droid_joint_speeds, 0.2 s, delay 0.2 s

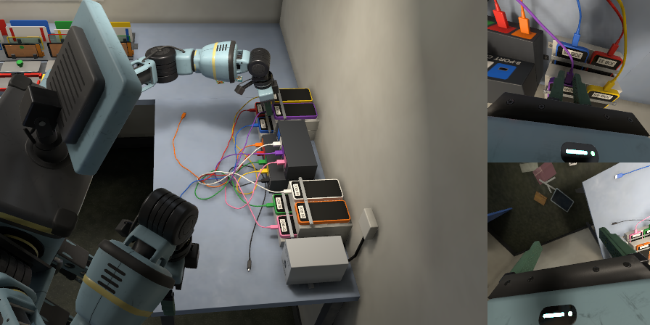R joints 148 48 -83 103 -60 114 -118, 420 -249 382, 0 0 -100, 0 100 0, 110. L joints 103 62 -68 65 77 -82 12, 601 565 115, 25 5 -97, -19 98 0, 17. Torso joints 407. Base. Camera 523 -656 1184, 0 67 -74, 100 7 7

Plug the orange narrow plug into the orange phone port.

[0.03, -0.01, 0.01, -0.01, 0.02, 0.02, 0.01, 0.00, 0.29, 0.43, -0.26, 0.68, 0.10, -0.18, 0.76, 0.84, -0.009, 0.000, 0.000, 0.00]
